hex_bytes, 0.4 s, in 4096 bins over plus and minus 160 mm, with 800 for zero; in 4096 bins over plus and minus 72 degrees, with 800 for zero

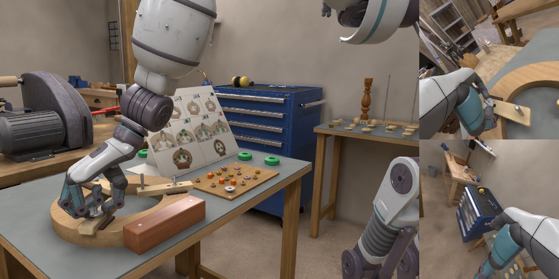R 533 -201 1515, 0 100 0, -5 0 100, 119, tips 21 -14 152, 30 130 154, 6 130 155. L -237 319 623, 0 100 1, 84 0 55, 11, tips 25 -36 133, 27 -78 135, 9 -56 81. Base. Camera 373, 0 24 97, 100 0 0

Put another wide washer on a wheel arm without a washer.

8008008008008008000008008008008008008008008008007F9801813800800800F0C800800800800800800800800800800800800
